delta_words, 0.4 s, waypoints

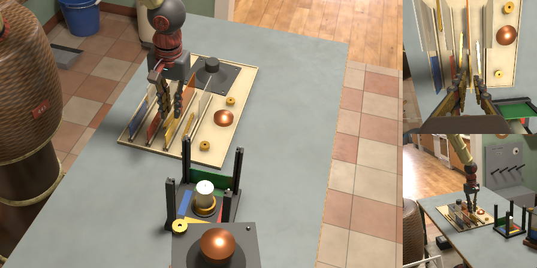R -60 776 826, 1 100 0, 95 -1 -31, 17. Base. Camera 881, 2 72 69, 100 -2 0

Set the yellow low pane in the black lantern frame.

R left 1 down 44 B500500500
